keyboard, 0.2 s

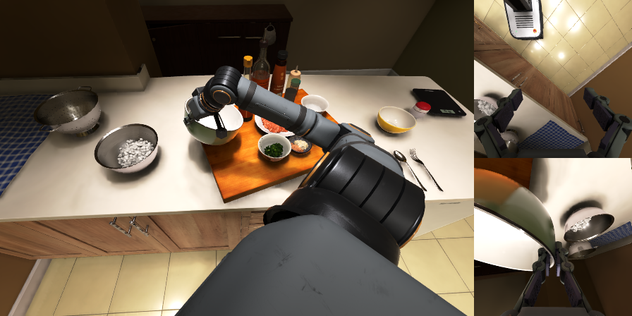R -150 422 476, -55 76 35, -71 -22 -66, 6. L -485 259 -90, 0 100 0, -67 0 -74, 106. Camera 639, 0 79 61, 100 0 0

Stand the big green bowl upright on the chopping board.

R> d14 f24 w6 i2 e2 l7 x6
